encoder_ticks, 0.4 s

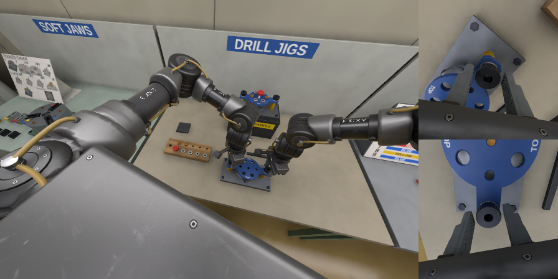R joints 97 4 -130 99 -50 1 -118, 479 -83 106, 1 0 -100, 86 51 1, 40. L joints 86 11 -110 106 -71 -9 134, 435 83 107, 0 0 -100, 76 65 -1, 40. Torso joints 824. Base. Head 28 54. Camera 115 34 710, 52 28 -81, 47 -88 0
3156,2095,574,3175,1475,2061,711,40,3025,2173,795,3251,1245,1943,3578,40,824,0,0,2048,2366,2662

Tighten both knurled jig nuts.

3156,2094,574,3174,1474,2061,710,0,3026,2172,794,3254,1243,1937,3584,0,824,0,0,2048,2366,2662
